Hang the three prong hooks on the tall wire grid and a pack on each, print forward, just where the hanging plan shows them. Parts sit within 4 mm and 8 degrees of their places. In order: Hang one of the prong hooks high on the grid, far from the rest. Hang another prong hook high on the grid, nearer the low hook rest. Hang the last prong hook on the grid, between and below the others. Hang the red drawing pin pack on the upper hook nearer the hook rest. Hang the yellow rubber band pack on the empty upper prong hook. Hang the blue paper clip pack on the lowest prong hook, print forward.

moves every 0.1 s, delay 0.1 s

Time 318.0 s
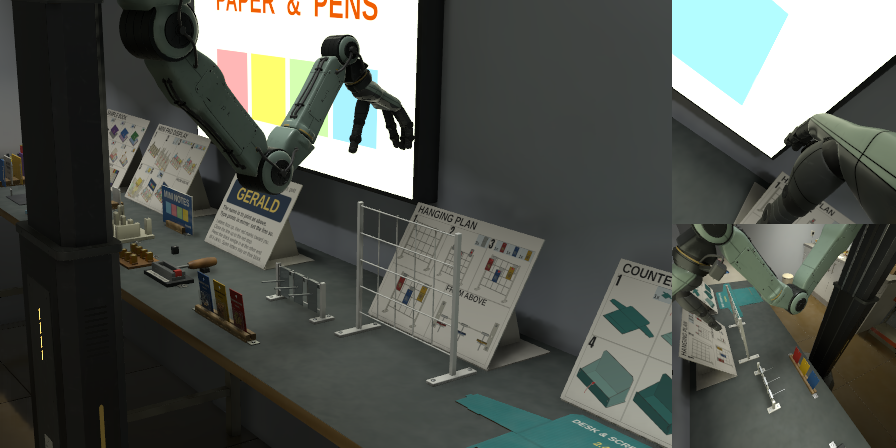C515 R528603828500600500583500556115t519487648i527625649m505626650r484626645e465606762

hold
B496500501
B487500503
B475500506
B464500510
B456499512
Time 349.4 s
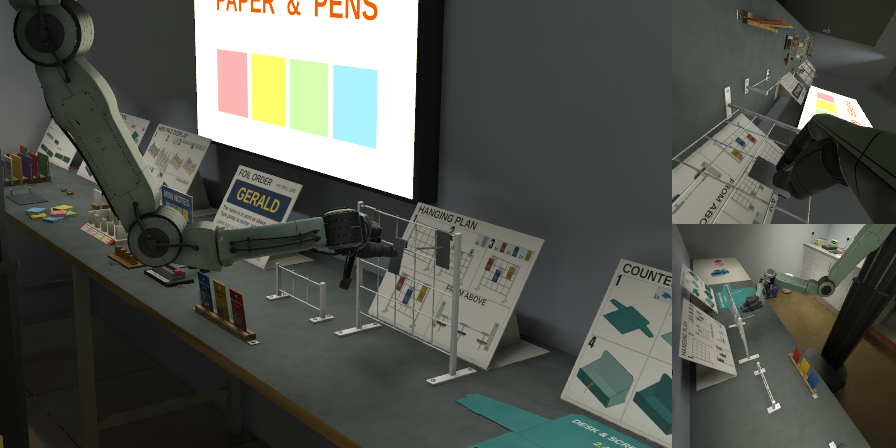C515 R531644738576536554442499582000t520547649i522566650m508553582r487549573e421622683

R507505505503497500500
R502506502
R498508499
R498510499
R499510499
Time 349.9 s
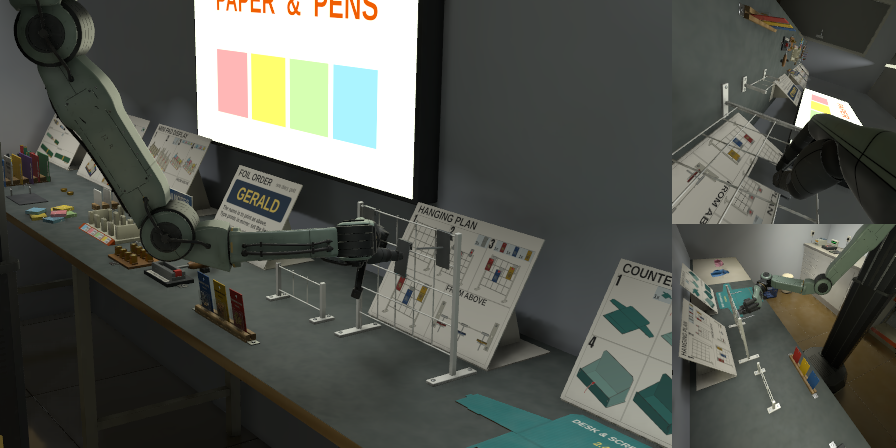C515 R534647740574534559439496579000t520547649i522566650m508553582r487549573e426619683

R501508501
R503505502
hold
R500500500
hold
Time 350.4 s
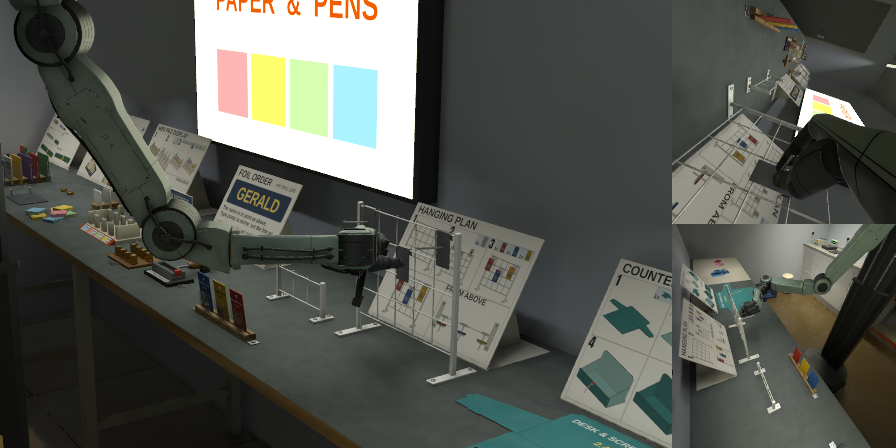C515 R534651741574534559439496579000t520547649i522566650m508553582r487549573e427619683

hold
R500501500501500499500t501503499i500497499
R500501500501500498500t500501500i500499500
Rt500499500i500501500
hold
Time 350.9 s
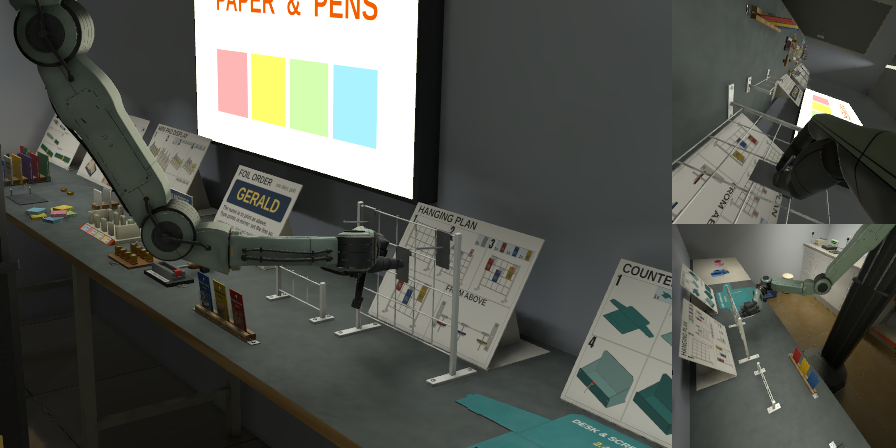C515 R534651740574532559439496579000t520546649i522567651m508553582r487549573e427619683

Rt500499500i500501500
Rt500499500i500501500
Rt500497500i500503500
R499499500t500493500i499506500m500500502r500500502
R493497496500500501500t500490500i498509500m500500504r500499504
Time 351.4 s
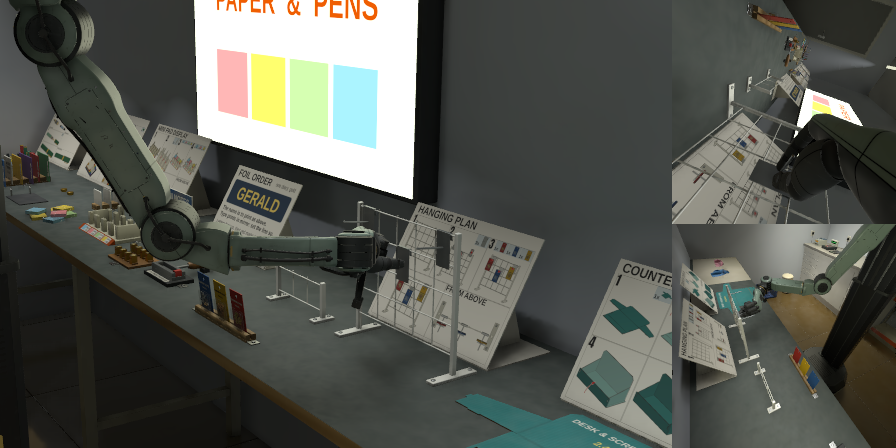C515 R534651740574532559439496579000t520544649i522569650m508553582r487549573e426619683

R486496490t500489500i498510500m500499504r500499505
R478493484499500501500t500489500i498511500m500499504r500499504
R471492481t500489500i499511500m500500503
R467492483499500501500t500489500i499511500
R464495490498500502500t500489500i500511500r500500501
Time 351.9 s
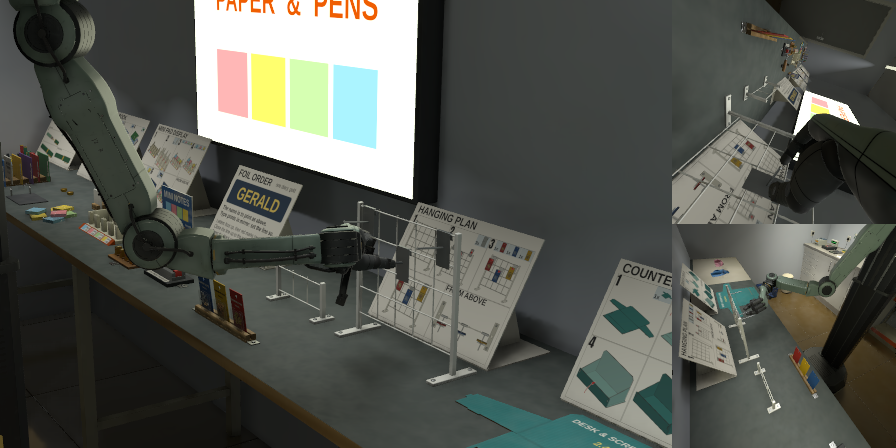C515 R525648734574534558439496579021t519528649i520584650m508552588r487548579e417624681

R460499503496500505500t500490500i500510499
R457503516494500508500
R456506522493500510500
R456506523493500510500i500501500
R456506523493500509500
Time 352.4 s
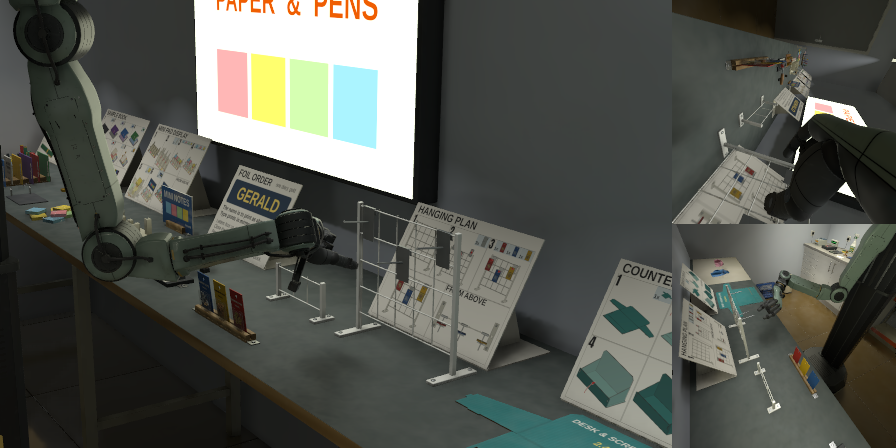C515 R502649737570547554440497580041t519515649i520598650m508552589r487548580e398629683

R456506523493500509500
R457506523492500510500
R457506523492500510500
R457507523493500510500
R456507523493500510500
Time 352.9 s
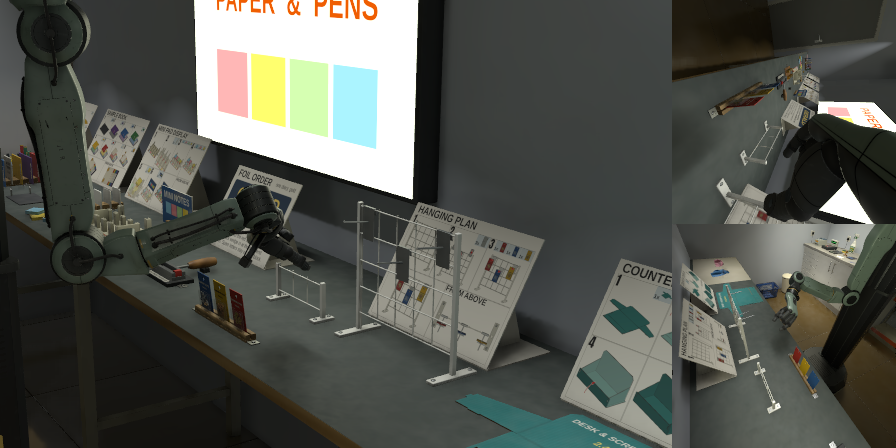C515 R477653749560567544442499582041t519515649i520598650m508552589r487548580e382631684

R456506523493500510500
R457507523493500510500
R460510523493500509500
R464515521494499509500
R476523516496499507500
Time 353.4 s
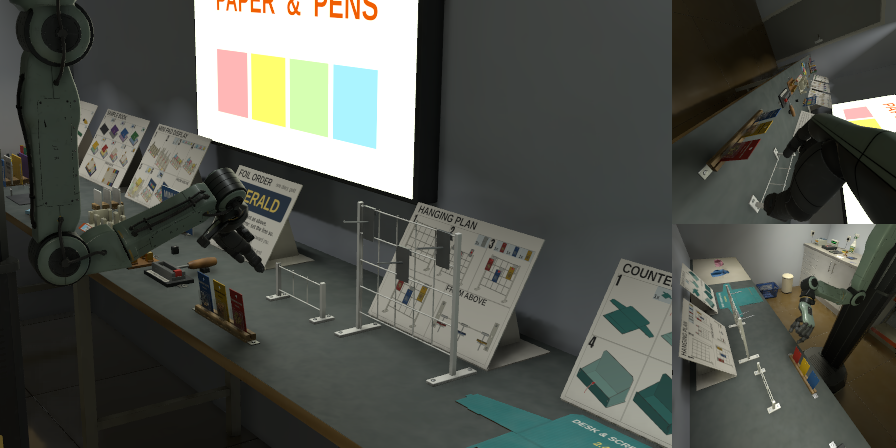C515 R453658762547582532444501583041t519515649i520598650m508552589r487548580e374631681

R488530510498500504500
R496527505
R501519502
R502510500
hold
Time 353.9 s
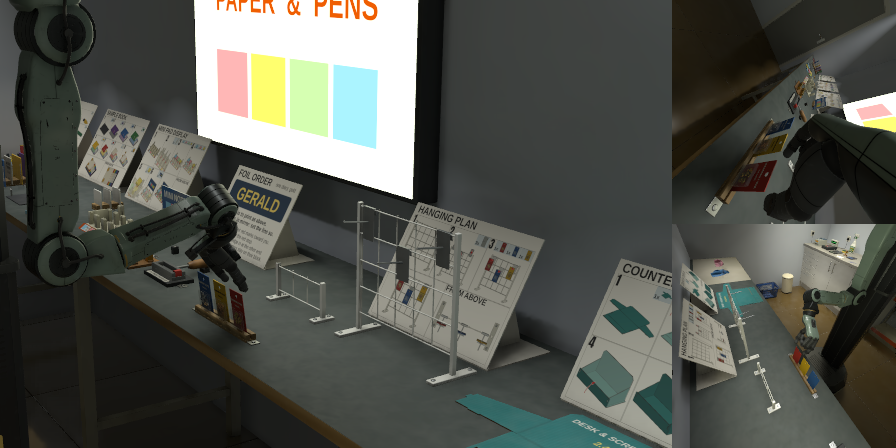C515 R446671767542587528443501582041t519515649i520598650m508552589r487548580e373631680

R500500500
hold
R500501500
R501506501
R502511503499500501500
R502513503
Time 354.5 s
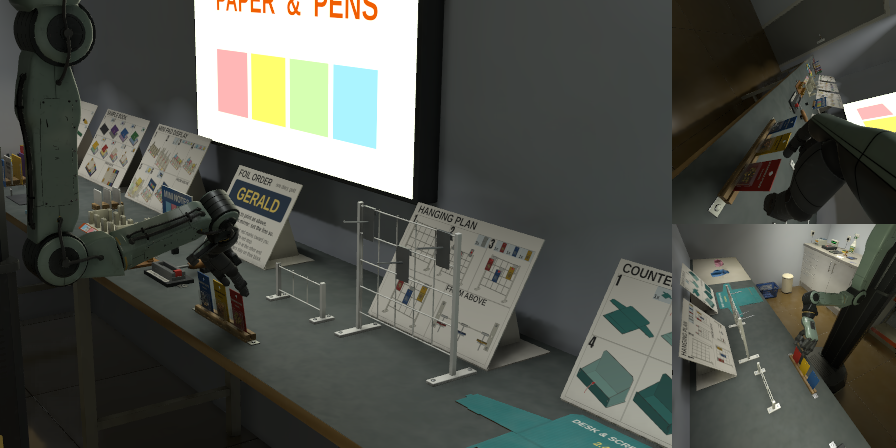C515 R446674767541587528443500582041t519515649i520598650m508552589r487548580e373631680

R501512501
R500507500
hold
R500500500
hold
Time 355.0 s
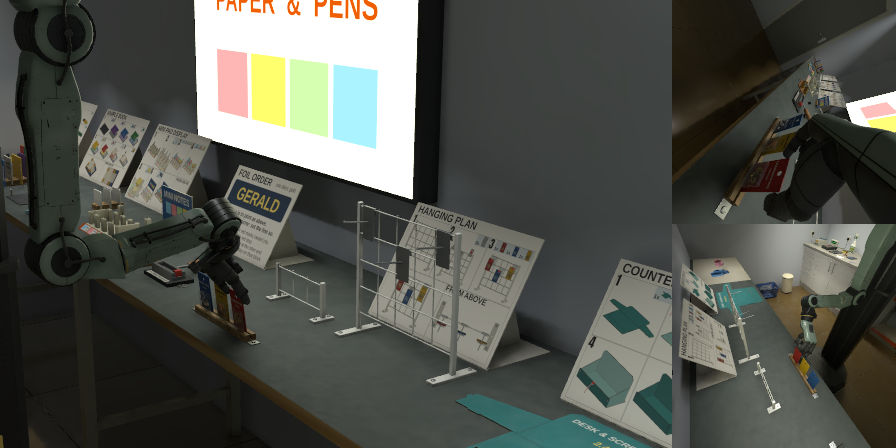C515 R446678768541587528443500582041t519515649i520598650m508552589r487548580e374631680

Rt500502500i500498500
Rt500506500i500495500
R501500500t500505500i500491500
Rt500504500i500495500
Rt500501500i500499500
Rt500503500i500499500m500500498r500501498
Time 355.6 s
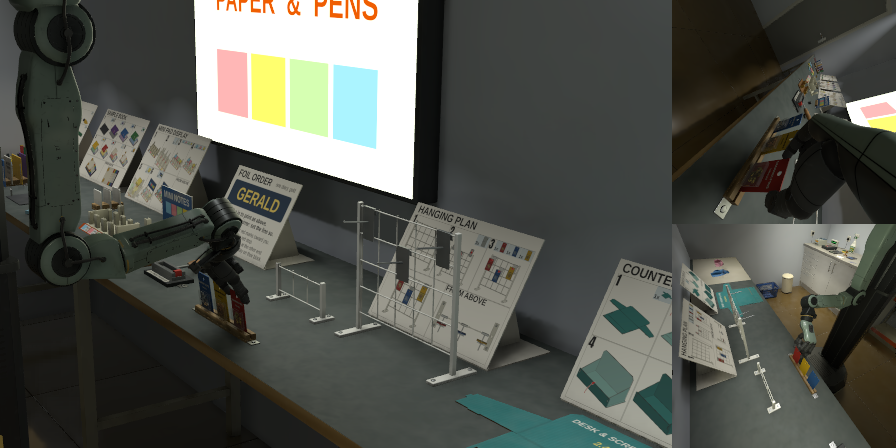C515 R447678768541587528443500582035t519518649i519593650m508552589r487548580e374631681

Ri500498500m500500497r500501497
Rm500500497r500500497
R500499500i501497500m500500498r500500498
R502495502499500502500
R504490503498500504500
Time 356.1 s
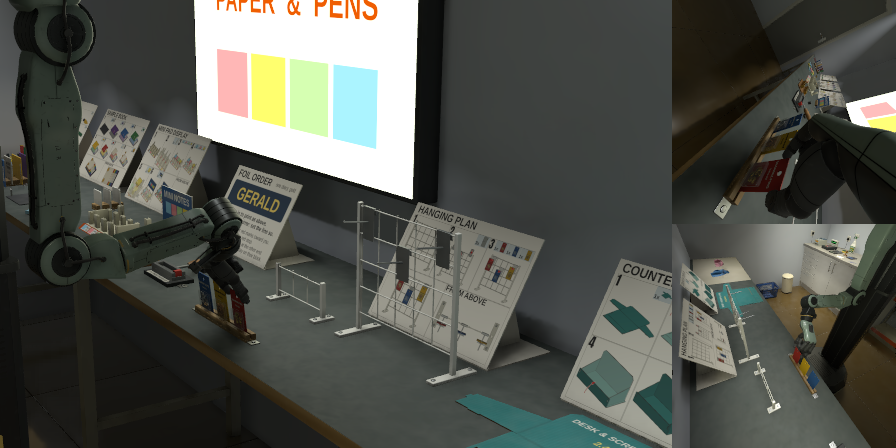C515 R447677768540587528443500582035t519519649i520593650m508552585r487549576e374631681

R505480502
R505471501499500502500
R514465498500500500500
R525464494501500498500
R534467492502500497500
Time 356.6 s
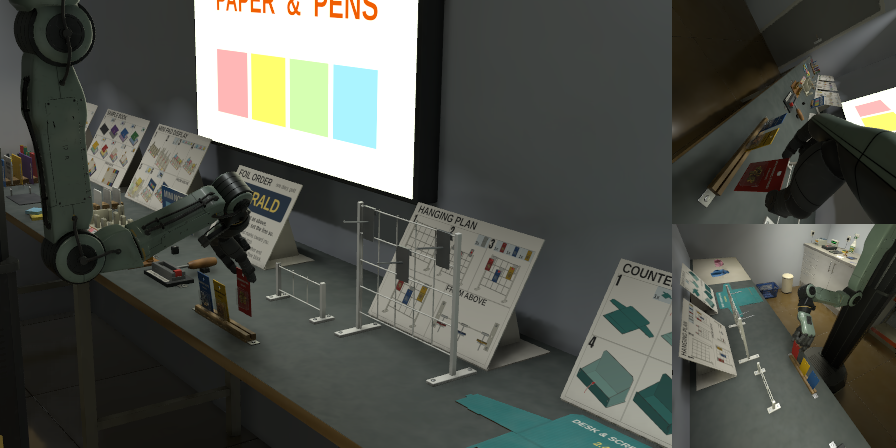C515 R452663768538589527443500582035t519519649i520593650m508552585r487549576e380631685

R540471490502500497500
R542472490502500497500
R542472490502500496500
R541472490502500496500
R542472489502500496500
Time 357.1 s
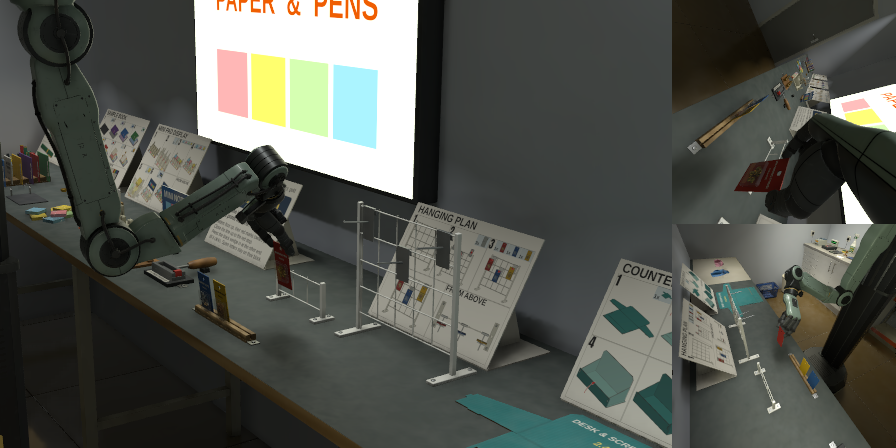C515 R474647762544585531443500582035t519519649i520593650m508552585r487549576e396629691

R542473489502500497500
R541474490501501497500
R539479492499501500500t501503500m500500499r500500499
R535485493498500503500
R528490494497500504500
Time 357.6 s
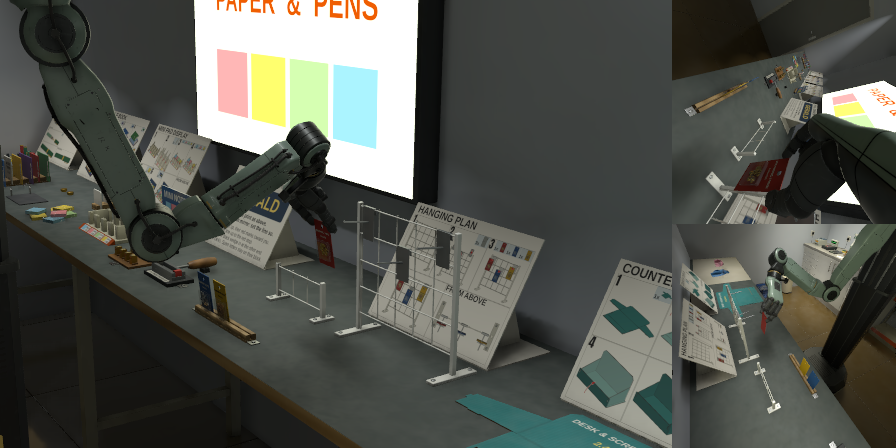C515 R497633757546583532443500582035t520519649i520593650m508552585r487549575e416623695

R520494496497500504500
R510497498
R502499500499501500500
hold
hold
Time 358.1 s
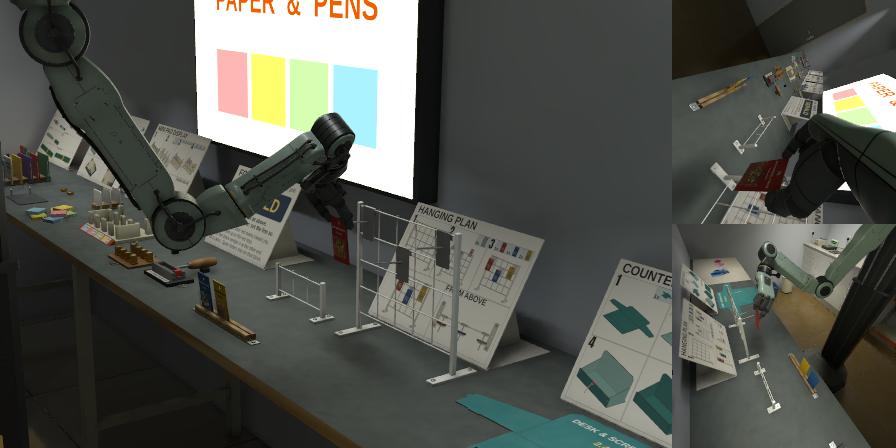C515 R504631755542586529443500582035t520519649i520593650m508552584r487549575e427618696

R502500506499500500500
R504501512498500501500
R506502511
R506502508
R508501506
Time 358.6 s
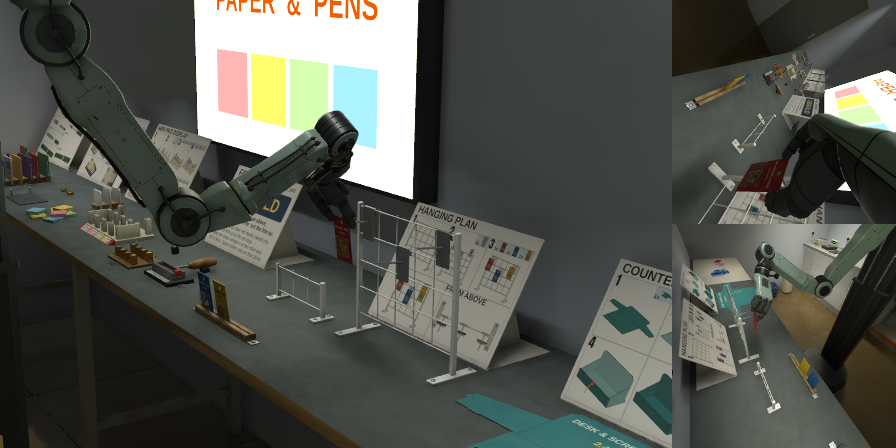C515 R506632760541587527443501582035t520519649i520593650m508552584r487549575e430616699

R509500505
R512501507
R514502510
R512502509
R509502507
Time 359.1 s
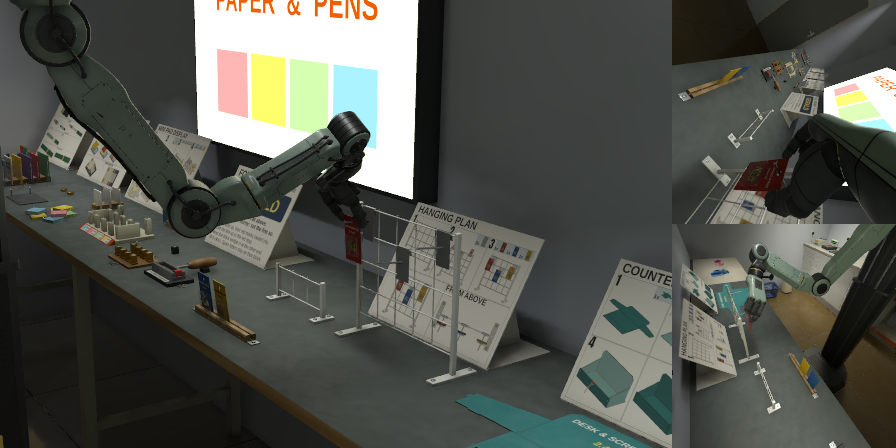C515 R512633764541587528443501582035t520519649i520593650m508552584r487549575e434613701

R505502504
R501502500
hold
hold
hold
